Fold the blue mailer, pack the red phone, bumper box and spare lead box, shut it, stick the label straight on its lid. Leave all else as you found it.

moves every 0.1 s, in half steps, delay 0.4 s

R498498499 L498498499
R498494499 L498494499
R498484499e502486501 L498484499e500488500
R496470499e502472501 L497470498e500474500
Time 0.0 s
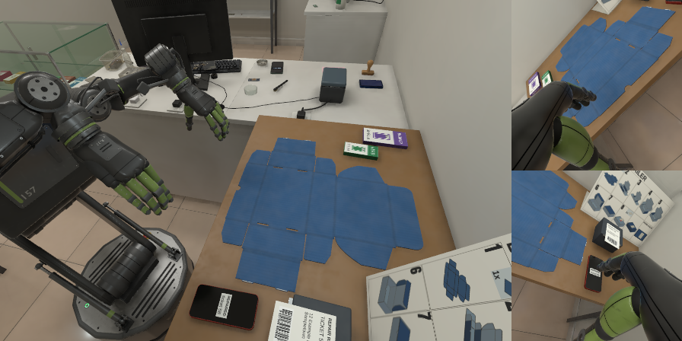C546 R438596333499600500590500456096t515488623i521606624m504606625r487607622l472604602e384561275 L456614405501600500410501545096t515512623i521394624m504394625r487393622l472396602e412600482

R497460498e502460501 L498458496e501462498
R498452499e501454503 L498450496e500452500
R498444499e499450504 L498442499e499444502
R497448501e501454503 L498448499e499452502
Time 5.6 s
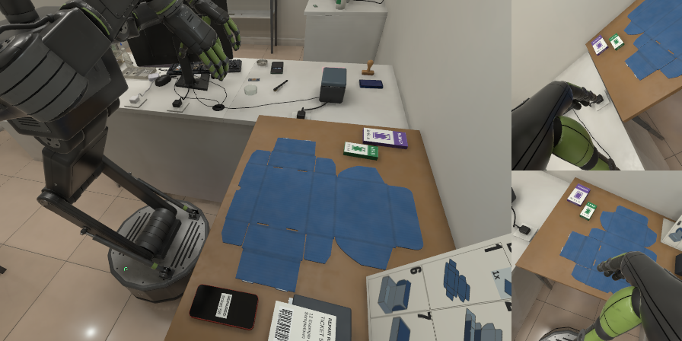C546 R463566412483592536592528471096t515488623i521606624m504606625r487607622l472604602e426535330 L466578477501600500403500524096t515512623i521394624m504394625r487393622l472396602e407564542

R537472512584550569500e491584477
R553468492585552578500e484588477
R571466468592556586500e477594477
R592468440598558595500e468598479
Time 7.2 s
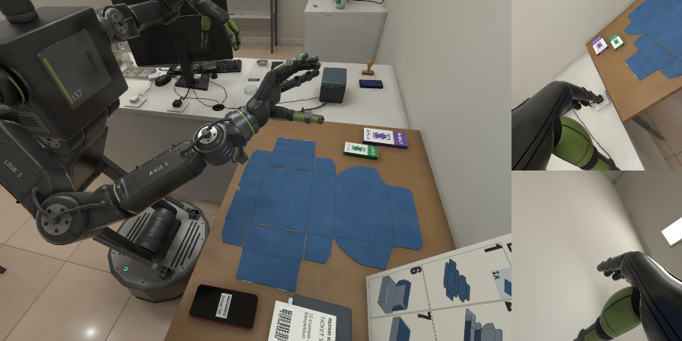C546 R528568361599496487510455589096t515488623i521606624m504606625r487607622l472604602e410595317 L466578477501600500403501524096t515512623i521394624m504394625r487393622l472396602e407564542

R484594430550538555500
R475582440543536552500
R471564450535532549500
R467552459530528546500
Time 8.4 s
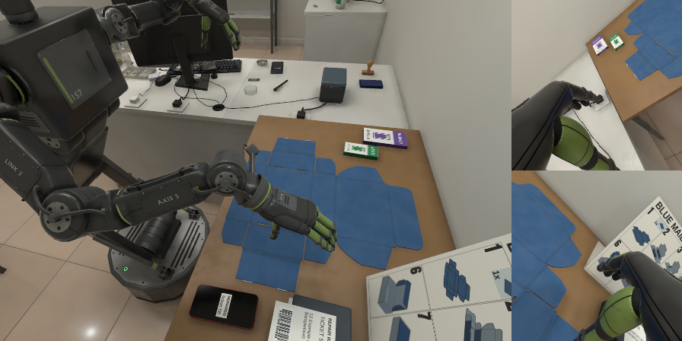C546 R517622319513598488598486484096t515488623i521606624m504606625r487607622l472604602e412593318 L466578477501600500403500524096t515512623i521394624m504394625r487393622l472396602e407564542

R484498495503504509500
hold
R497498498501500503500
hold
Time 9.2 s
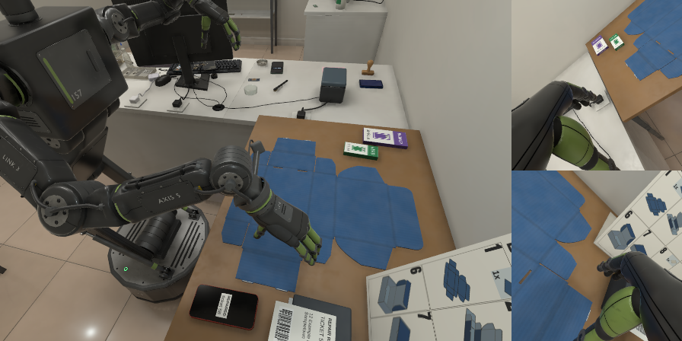C546 R509623318492600496597507476096t515488623i521606624m504606625r487607622l472604602e415588318 L466578477501600500403500524096t515512623i521394624m504394625r487393622l472396602e407564542

hold
R497496498
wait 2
R497498498
hold
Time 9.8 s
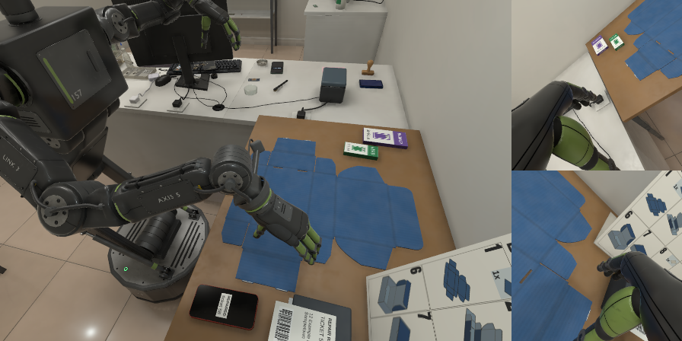C546 R509623318492600496597507476096t515488623i521606624m504606625r487607622l472604602e415588318 L466578477501600500403500524096t515512623i521394624m504394625r487393622l472396602e407564542

Le507514497
Le515526491
Le519534489
Le525540483
R498500499 L503502492e529534481
R498504499501500498500 L523506477502500501500e545520475
R497510498 L541512463e563520462
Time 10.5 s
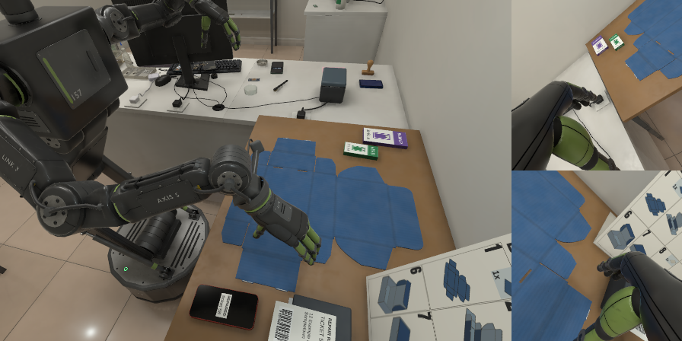C546 R509623318492600496597507476096t515488623i521606624m504606625r487607622l472604602e415588318 L466578477501600500403501524096t515512623i521394624m504394625r487393622l472396602e408567541

R497516498 L551516452502500501500e568522454
R498518499 L560520441502500501500e571516446
R497518501 L569522435504500501500e575518437
R496520499 L570524433
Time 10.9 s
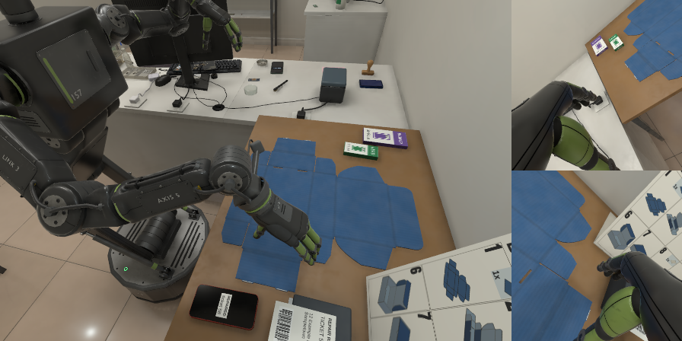C546 R509623318492600496597507476096t515488623i521606624m504606625r487607622l472604602e415588318 L468579475500600500403500524096t515512623i521394624m504394625r487393622l472396602e416574537

R497520498 L571524432502502501500
R497518498 L572522435502500501500
R496520499 L571528436
R497520501 L566540440503500499500
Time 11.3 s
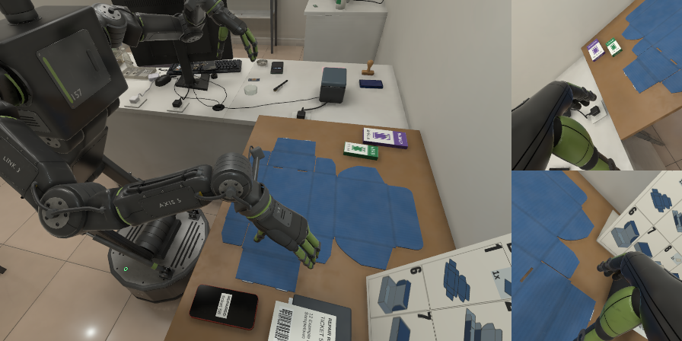C546 R509627318492600497597507476096t515488623i521606624m504606625r487607622l472604602e414590318 L482584464498600502403498524096t515512623i521394624m504394625r487393622l472396602e432578525

R497518501 L562552442
R497518501 L559558446500500500500
R497516501 L558562447500500500500
R497512501 L560562448500500500500
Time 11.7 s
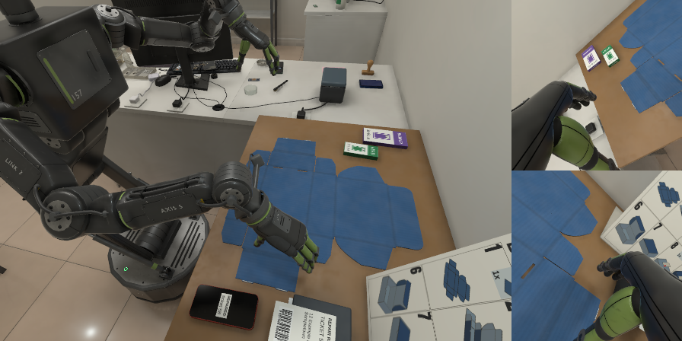C546 R509632317492600497597507476096t515488623i521606624m504606625r487607622l472604602e413592319 L498590449497600504403496524096t515512623i521394624m504394625r487393622l472396602e444582509

R497508501 L557562449500500500500
R497508501 L553566451500500500500
R497508501 L548574455501500498500
R497508501 L543584464
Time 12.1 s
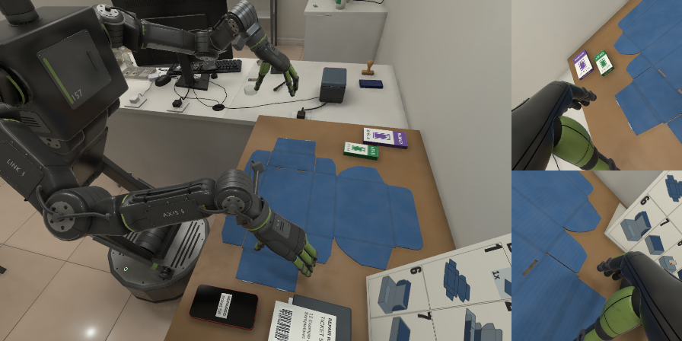C546 R509637317492600497597507476096t515488623i521606624m504606625r487607622l472604602e413594320 L512602437495600506403494524096t515512623i521394624m504394625r487393622l472396602e450586495

R499506502 L538590468
R499506502 L533590471
R497506501 L528582475
R497508501 L513570487
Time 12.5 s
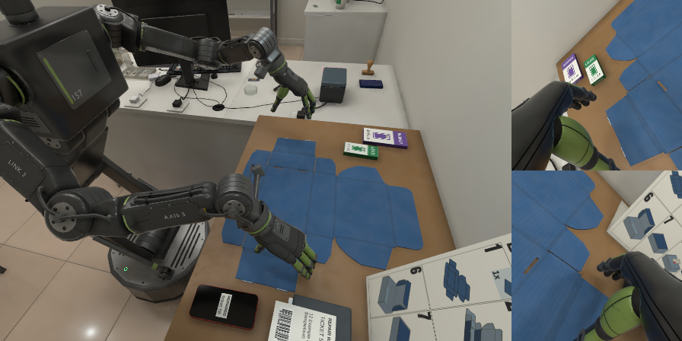C546 R509639317492600497597507476096t515488623i521606624m504606625r487607622l472604602e412595320 L525616426494600507403493524096t515512623i521394624m504394625r487393622l472396602e453588482

R497506501 L501550498
R496502502 L497526505
hold
L496500502
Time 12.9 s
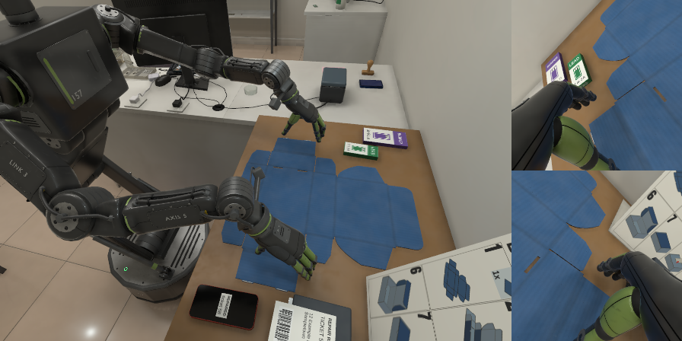C546 R509641317492600497597507476096t515488623i521606624m504606625r487607622l472604602e412595320 L533635419495600507403493524096t515512623i521394624m504394625r487393622l472396602e453592470

hold
R498498499
R499502502 L498502503501500503500
R499504504 L499506504
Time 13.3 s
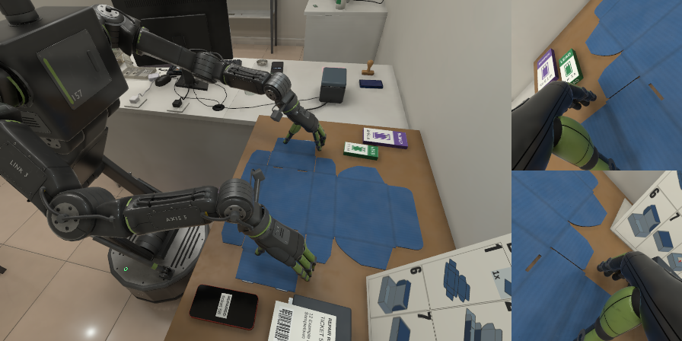C546 R509643317492600497597507476096t515488623i521606624m504606625r487607622l472604602e412596321 L534642419495600507403494524096t515512623i521394624m504394625r487393622l472396602e452594469

R499506504 L499506504
R499506502 L499506504500498500500
R499506502 L498506506
R497504505 L496504502
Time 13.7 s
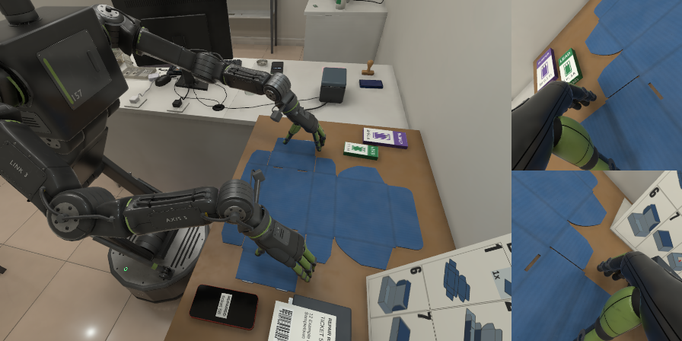C546 R509643317492600497597507476096t515488623i521606624m504606625r487607622l472604602e412596321 L534642419494600507403493524096t515512623i521394624m504394625r487393622l472396602e452594469

R493502510 L491504499
R491500513 L484502495
R488500514 L480502494
R482500517 L475500498
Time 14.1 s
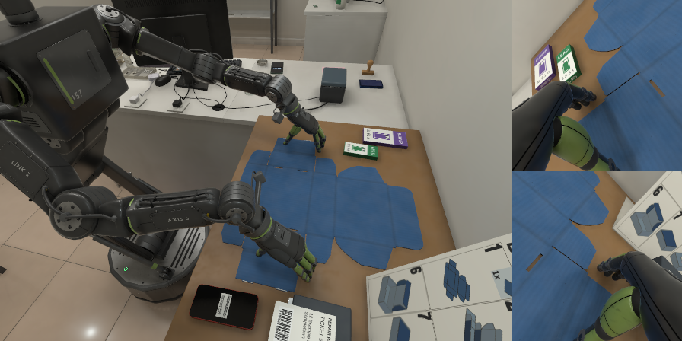C546 R509645318492600497597507476096t515488623i521606624m504606625r487607622l472604602e413596322 L534644420494600507403492523096t515512623i521394624m504394625r487393622l472396602e452594468

R464502519 L463500509
R449502524 L449502519
R440502525 L442502527
R443500525 L441502528
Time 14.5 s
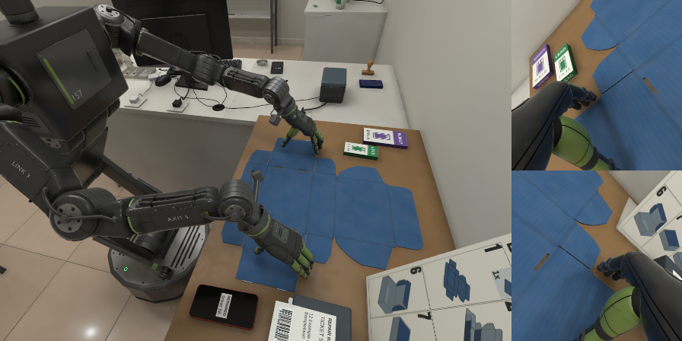C546 R508646320492600497597507476096t515488623i521606624m504606625r487607622l472604602e411598322 L532645419494600507403492523096t515512623i521394624m504394625r487393622l472396602e451596469

R444502523 L442502527
R443502525 L443502525
R443504525 L443502525m500502501
R443504525 L443502525m500503501
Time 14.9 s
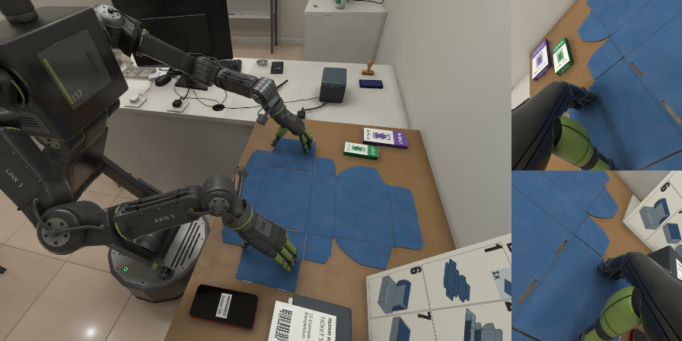C546 R498647325493600497597506476096t515488623i521606624m504606625r487607622l472604602e403604317 L522646422495600507403493523096t515512623i521394624m504393625r487393622l472396602e446601479

R440502525 L442502527
R443502525m500497501 L444504523m500504501
R449504516 L449504519
R459504511m500496501 L458502513m500504501
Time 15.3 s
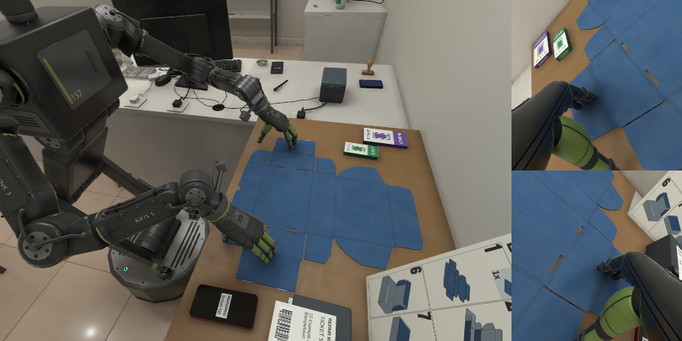C546 R486647330493600497597506476096t515488623i521606624m504608625r487607622l472604602e393608314 L510646427495600507403494523096t515512623i521394624m504392625r487393622l472396602e440605489

R477504506 L477502506m500505501
Rm501495501
Rm501494501 Lm500500499
Lm500498499
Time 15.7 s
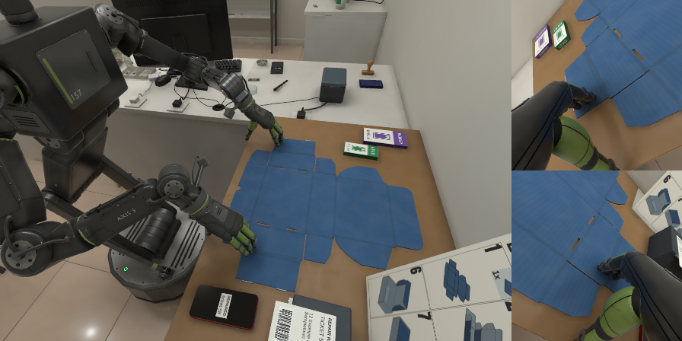C546 R474647335494600497597505476096t515488623i521606624m504609625r487607622l472604602e385611311 L498646432495600507403494523096t515512623i521394624m504392625r487393622l472396602e434608498

R508502496m501494501 L509500497
R541502481 L543498485m500498500
R572502466m500496501 L574500474
R587502459 L589500470
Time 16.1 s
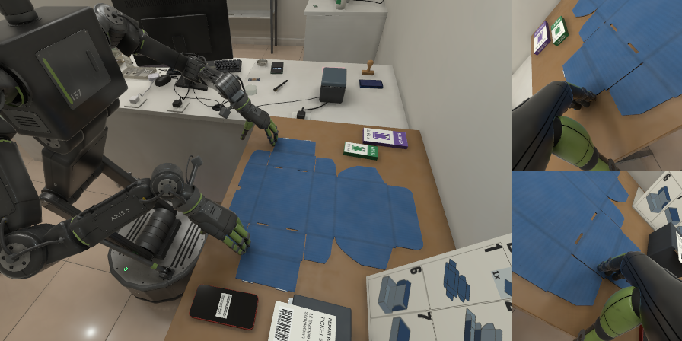C546 R472647335494600497597505476096t515488623i521606624m504608625r487607622l472604602e383612310 L495646433494600507403493523096t515512623i521394624m504396626r487393622l472396602e433608499

R588502460501500503500m499503501 L589500470498502499500
R587502459m499504501 L588500472
R586502460501500503500m499505500 L586500470i501498499
R584502459 L587500469m501493500
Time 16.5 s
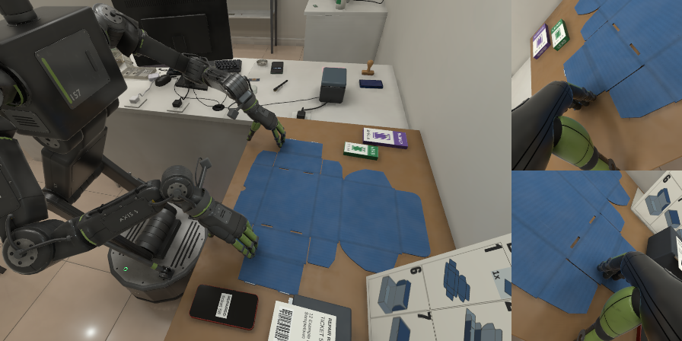C546 R480647332493600497597506476096t515488623i521606624m505600626r487607622l472604602e389610312 L504646430494600507403492523096t515512623i521395624m504394625r487393622l472396602e438607493

R576502464m499506499 L580502473m501482499
R542502480m499506499 L542498487500500500500i500497499m500493499
Rm499507499 L508500498
Rm500507500 Li500495498m500498500
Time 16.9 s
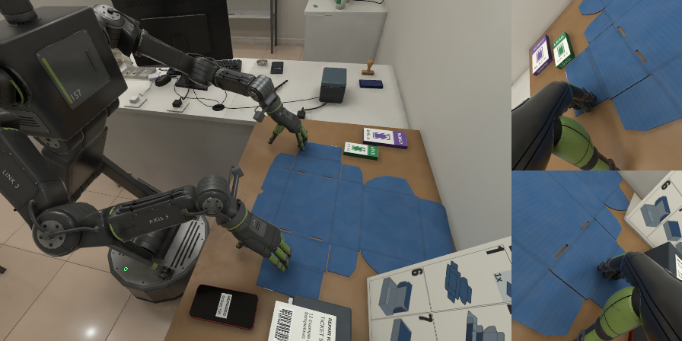C546 R497646324492600497597507476096t515488623i521606624m505601626r487607622l472604602e404603318 L521646425494600506403492524096t515512623i521395625m504407626r487393622l472396602e446601478

R497502501499500502500m500505500
Li500499500
R497502501 L497504501m500501500
R493504507 L489504498m499502500
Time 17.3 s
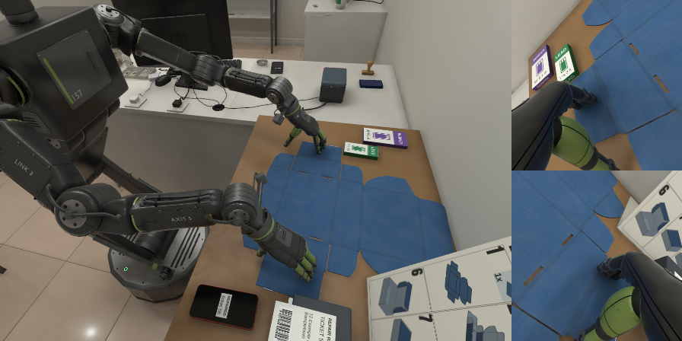C546 R510646318491600497597508476096t515488623i521606624m504605625r487607622l472604602e413596324 L535646420494600506403493524096t515512623i521396625m504391625r487393622l472396602e451595467

R490504512m500501500 L482506495
R487504516m501500500 L480504494m500504501
R481504518m502497500 L473504497m502505502
R461502520m503495501 L456506505m502507502
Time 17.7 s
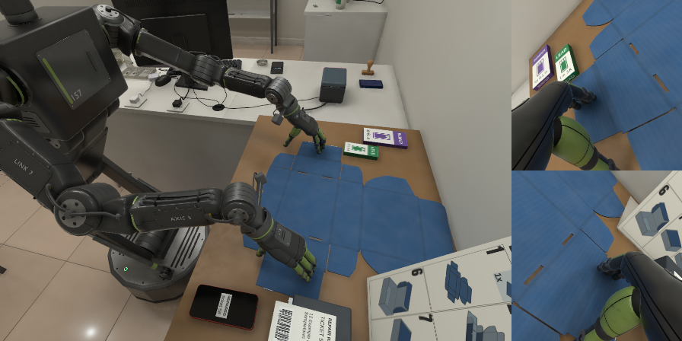C546 R509646318491600497597508476096t515488623i521606624m504608625r487607622l472604602e414596324 L534646420495600506403493524096t515512623i521395624m504391625r487393622l472396602e451596467

R444502520m503493501 L441504514m502507502
R437502519m503493502 L434504517m502508502
R436502518 L435504519m502508502
R439502517m502494501 L436504518
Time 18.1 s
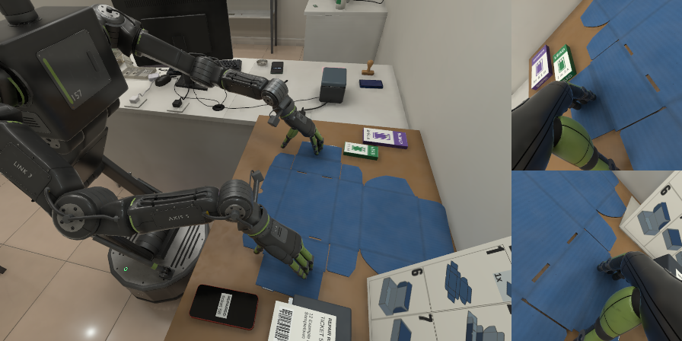C546 R507647321492600496597507476096t515488623i521606624m502613624r487607622l472604602e411599323 L531646419495600506403494524096t515512623i521394624m502389624r487393622l472396602e450598469

R439504517 L436504518m501507501
R439504517m501495501 L437504516
R437504516501500503500 L436504518
R437504516 L436504518
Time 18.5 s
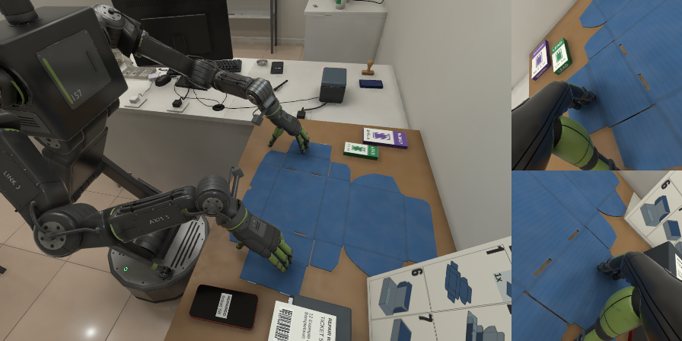C546 R495647324492600496597507476096t515488623i521606624m504608625r487607622l472604602e400606317 L519646421496600506403495524096t515512623i521394624m504392625r487393622l472396602e444604479

R440504515m500495501 L439504517m500504501
R445504514 L444502516
R457504510m499495501 L455502514
R475504505 L474504507m499503501
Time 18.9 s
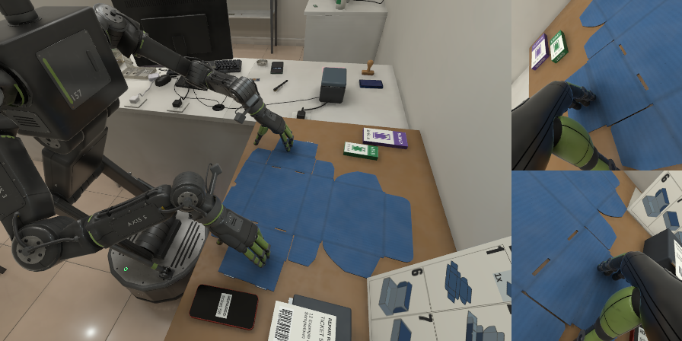C546 R482647328492600496597506476096t515488623i521606624m505607625r487607622l472604602e390610312 L506646424496600506403494524096t515512623i521394624m505395625r487393622l472396602e438608488

hold
hold
Rm499495502
R501504498501502503500 L506502502m499502501
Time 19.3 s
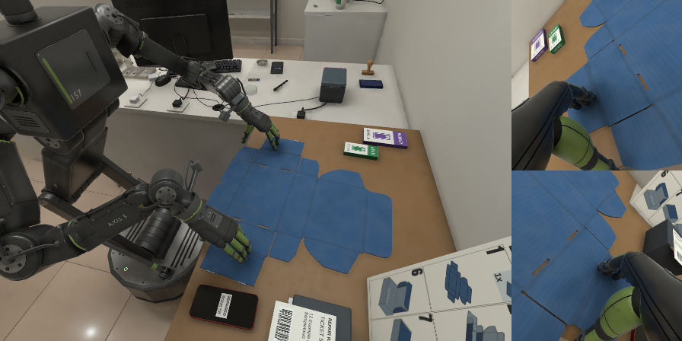C546 R471647330493600496597506476096t515488623i521606624m505606625r487607622l472604602e381612309 L495646427495600506403494524096t515512623i521394624m505395625r487393622l472396602e433611494

R519502489502506504500 L537502495502504504500
R539502478502508504500m499497501 L565502488502508504500
R549504472501510503500 L580502481501508503500m500496500
R550502475501510503500m499505499 L582500480501508503500m500494499
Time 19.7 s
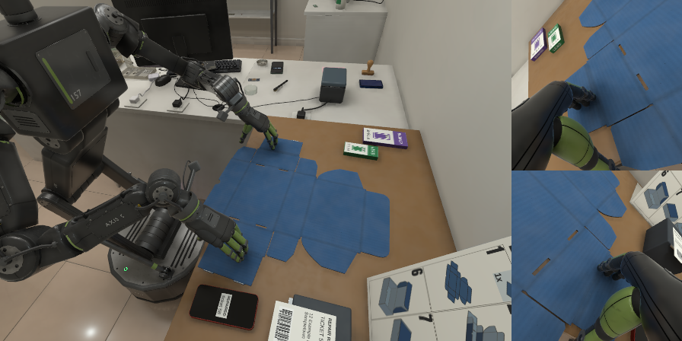C546 R471647331492600496597507476096t515488623i521606624m505606625r487607622l472604602e381612309 L495646427495600506403494525096t515512623i521394624m504395626r487393622l472396602e433611494

R547502476501510503500m499507499 L580500483501508503500m500493499
R541502477501508503500m499508499 L569500486500508500500m500492499
R522500488m499507499 L538500494
R507496497m500503499 L510500499
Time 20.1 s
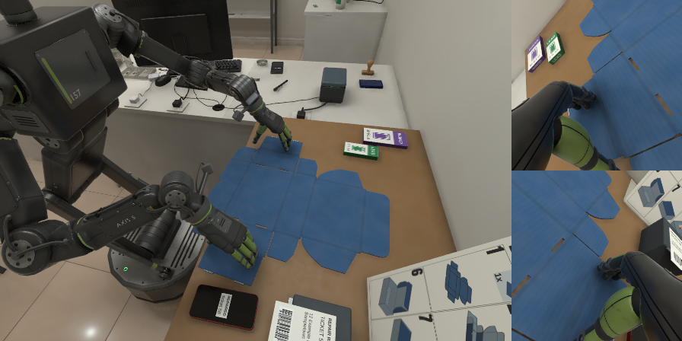C546 R479646326492600498595507471096t515488623i521606624m504599627r487607622l472604602e387611311 L509646424494600507405492529096t515512623i521394624m504400626r487393622l472396602e439608487

R496498502 Lm500501500
R496500502m501500500 L494498501500500500500
Rm501499500 L497500501
R499502502 L497502501
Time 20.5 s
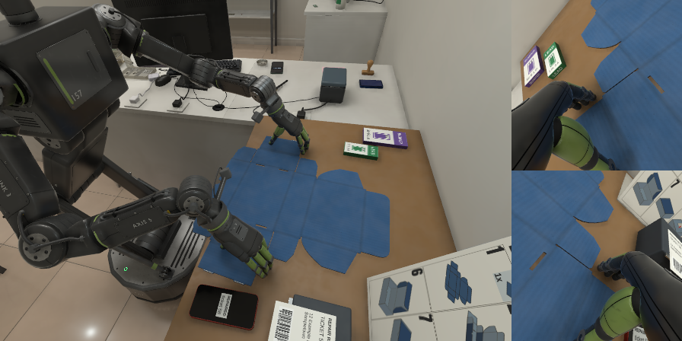C546 R486647323490599498594509466096t515488623i521606624m503607625r487607622l472604602e394608314 L521646422493599508406491533096t515512623i521394624m504392625r487393622l472396602e445603479

R495504508 L492504497
R490506515 L484506495m501501500
R488506518m501499501 L480506494
R486506517m501497502 L473506497
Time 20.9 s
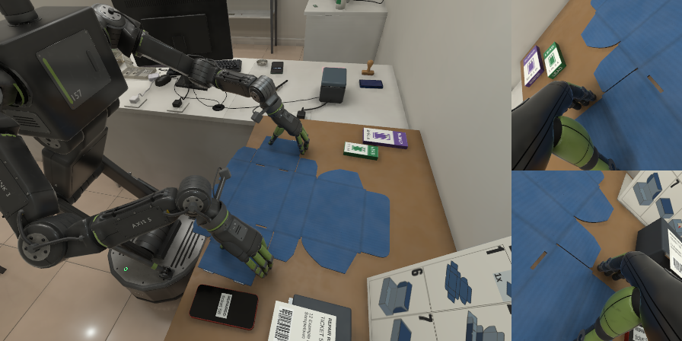C546 R486647323490599498594509466096t515488623i521606624m504607625r487607622l472604602e394609314 L521646422494599508406491534096t515512623i521394624m504393625r487393622l472396602e445603478

R478506515501496503500 L458504506501496503500
R470504514501492503500m501494502 L444504516501492503500m501504501
R463504512501490503500 L436504520501492503500
R463504512502490504500m501493501 L436504520501492503500i500502501
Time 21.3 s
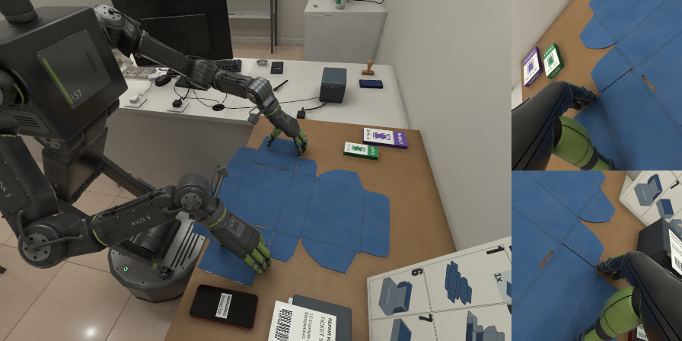C546 R485648325491600498594508466096t515488623i521606624m503610624r487607622l472604602e393610315 L518647421495600507406493533096t515512623i521394624m503391624r487393622l472396602e444604479

R465504510502492504500m501493501 L436504520501490503500m500504502
R465504510501492503500 L440502518502492504500m500504502
R460504510m500494501 L447504515m500505501
R460504510i500499500 L458504513
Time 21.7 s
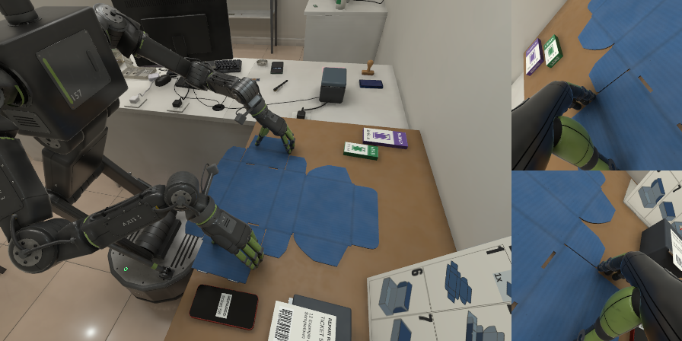C546 R479648327492600497596507471096t515488623i521606624m504609625r487607622l472604602e388611313 L507647423495600507404493529096t515512623i521393624m504392625r487393622l472396602e439608485

R474504507 L475504510
Rm500497501 L490504505
hold
Ri500499501
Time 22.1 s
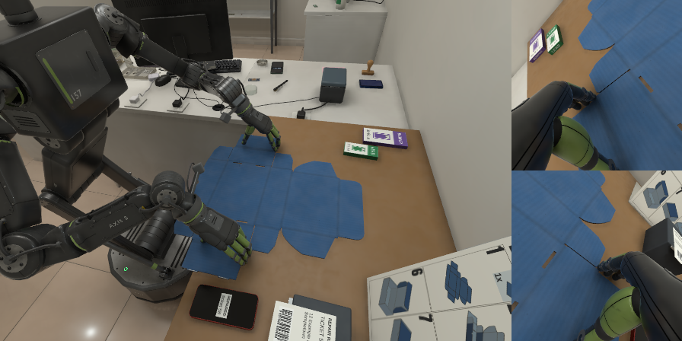C546 R472648329492600497597507476096t515488623i521606624m504605625r487607622l472604602e382612310 L496647426495600507403493525096t515512623i521394624m504393625r487393622l472396602e434611492

R496498507m500498501 L496496502
R498476525m500499501 L496474502
R503460550503500499500 L504454501499502502500t500498500i500501500m500501500r500502500l500501501
R507468574503500495500i500501500m500502499 L525454502497508501500t500493502i500503501m499500500
R508488594502500494500m500503499 L541468503496514499500t500497501m500501500r500503500l500502501
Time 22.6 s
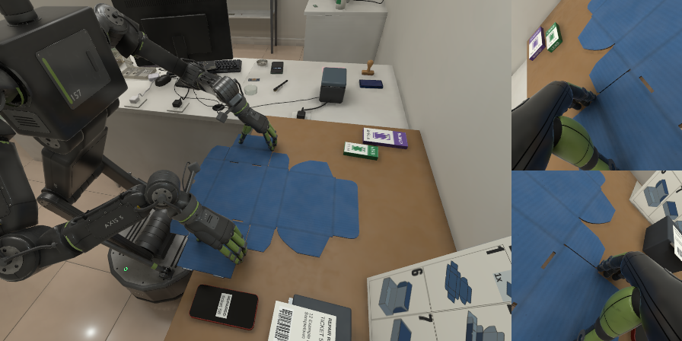C546 R470647330492600497597507476096t515488623i521606624m504604625r487607622l472604602e380612309 L494647427495600507403493525096t515512623i521395624m504394625r487393622l472396602e432612493

R511498600500498493500 L551478502497518498500i500499500r500502500
R510498605503498492500 L557480501497520498500t500499500i500500499m500499499r500504500l500502501
R508498601503500492500 L557480501495520497500t500492502i500501501m499500500l500502501
R508500589502500494500 L557480501495520497500t500497500i500503500m500504500r500504500l500501501
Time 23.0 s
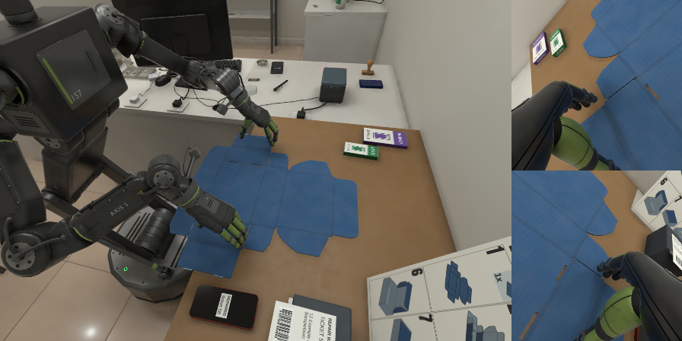C546 R471642340493600498597506476096t515488623i521606624m504604626r487607622l472604602e384613313 L496640427494600507404492527096t515509624i521399626m504397626r488395622l472397603e435609493

R504510555501500496500 L555480500495520497500t500497500m500501500l500502501
R500520522e499504509 L555478500495518497500t500489501i500507501m500503500r500504500l500504502
R497526505 L555478500495518497500t500499500i500502500m500504500l500501501
R497522498501500496500 L552478498495518497500t500491501i500505501l500502501
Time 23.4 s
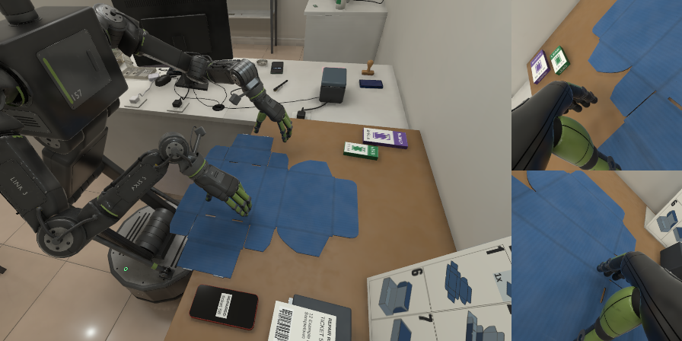C546 R473642362499600500597501476096t515488623i521605625m504606625r487607622l472604602e391619325 L509636427496600505409494541092t515506625i521399625m504397625r488399622l472399604e440604492

R493510500497498483500 L538478494t500506499i500498500m500501500l500499500
R490498501493498474500 L526474493t500498500i500501500m500501500l500501500
R487494501492500468500 L523472491t500507499i500497499
R487494501492500468500 L523472491t500499500i500499500m500502500
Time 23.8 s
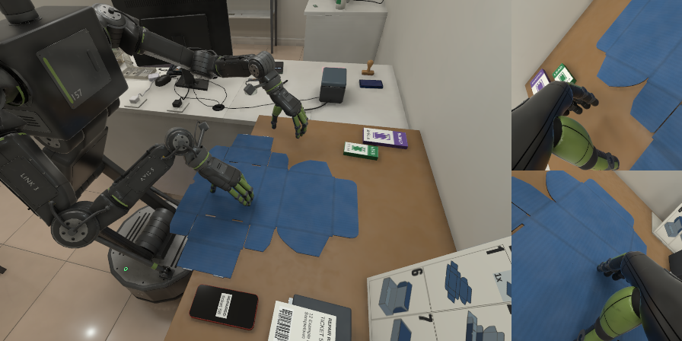C546 R474646370501600500597499476096t515488623i521605625m504606625r487607622l472604602e392620330 L521631428498600502416497554079t515498626i521405626m504401626r488403622l472402606e446599488

R487496501492500468500 L524472492t500489501i500505501m500504500
R490498501492500468500 L525474490t501480500i500510501m500506500
R487498501492500468500 L524474492t500506499i500497499m500499500
R487498501492500468500e463510495 L523472491i500494499
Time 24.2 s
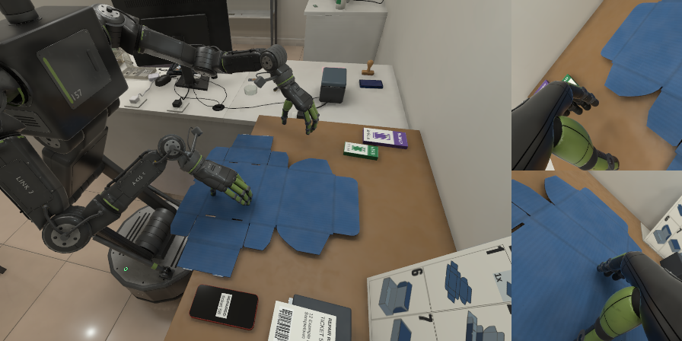C546 R473647370517598496596482477096t515488623i521605625m504606625r487607622l472604602e385623328 L529627426498600500418498558079t515499626i521405626m504403626r488404622l472403606e450594483

R487498501492500468500e464508496 L524472492i500494499
R489500502493500471500e467508500 L519474482t500505499
R493500500495500482500 L504482457
L486492434
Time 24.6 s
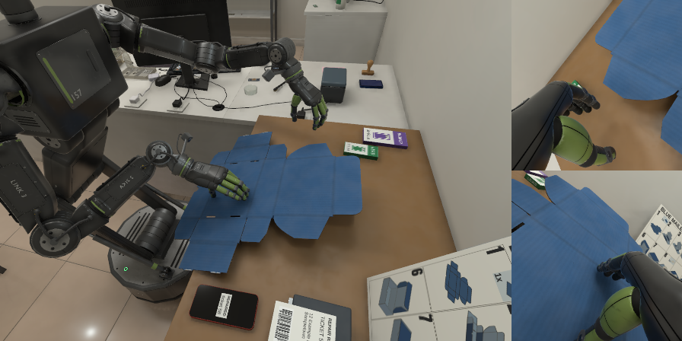C546 R472645370537593491590462478096t515487623i521605625m504606625r487607622l472604602e376626327 L534622425498600500418498558062t516487626i521411627m504408626r488404622l472403606e454588477

L476494427
L474488438
L476476467
L474464495
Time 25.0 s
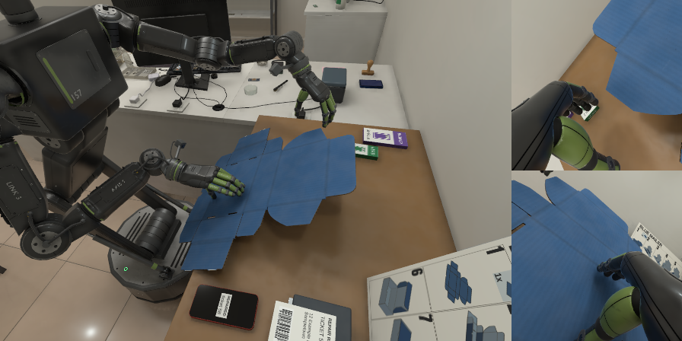C546 R471645371556582487580443481096t515488623i521605625m504606625r487607622l472604602e370627327 L539616419498600500418499558083t515502625i521404626m504404625r488404622l472403606e457583471

Rt501502501 L470458509i501501500
L462452511e502496530
L454448513
Rt500501500 L446446513
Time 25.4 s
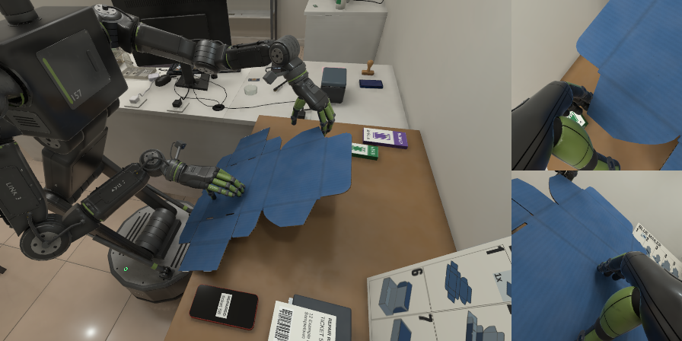C546 R471645370556582486580443481096t515487623i521605625m504606625r487607622l472604602e370627327 L534614407498600500418499558083t515503625i520403626m504404625r488404622l472403606e457583465

Rt499500500 L439450513
R501502498502500504500 L438460514i501502500
R507502497506500516500m500501500 L446484513
R510504495507500529500t500499500 L453502510
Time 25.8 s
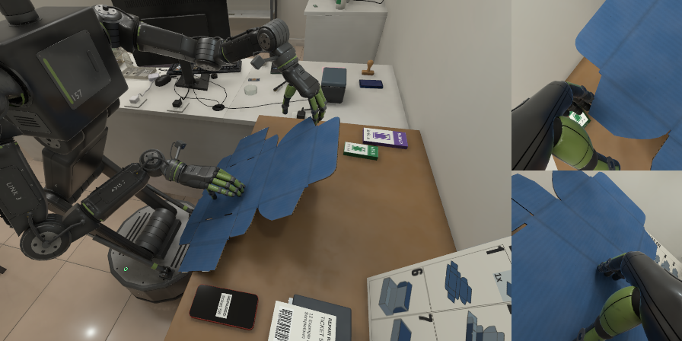C546 R471645371556582486579442481096t516488623i521605625m504606625r487607622l472604602e370627327 L526604409499600500418499558083t515503625i521404625m504404625r488404622l472403606e456583472

R512504496508500532500 L457512508
R511504498508500532500 L457514508
R509504497509500534500 L456518509
R509504497509500534500m500503500 L457520508i502503501
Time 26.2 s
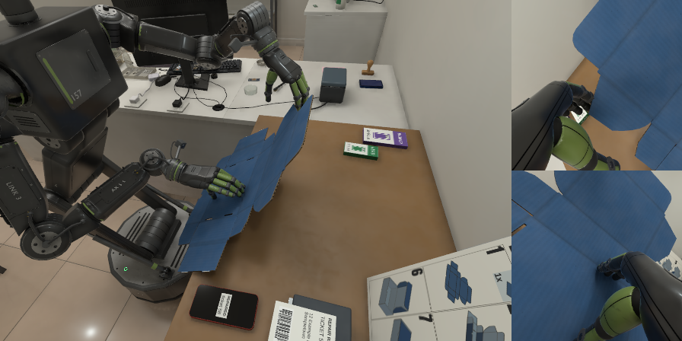C546 R471645371553584488582446480096t515488623i521605625m504606625r487607622l472604602e371627327 L514596412499600500418499557083t515503625i521403625m504404625r488404622l472403606e455585479

R509504497508500532500 L460522507
R509504497508500532500e544482505 L460524507i502504501
R509506497508500532500t502501501i500503499m500504500e546480506 L460526510
R509504497507500529500m500504499 L481522504
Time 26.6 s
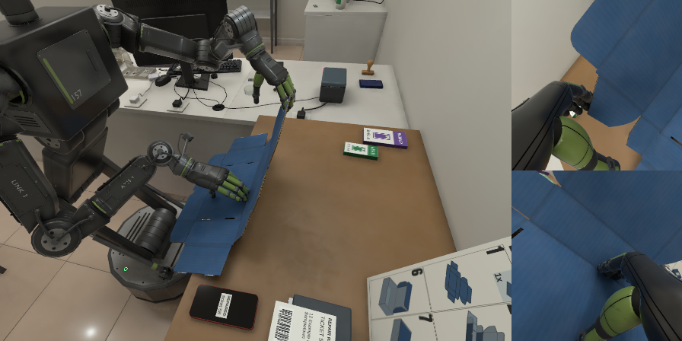C546 R473646370531595493592468478096t514487623i521605625m504604625r487607622l472604602e379625328 L505599414499600500418499557084t515503625i520403625m504404625r488404622l472403606e452590484

R504502498m499505499 L535512490i500502501
L582508477
Ri500499500 L601514470
Rt499499500 L601526470i500500499
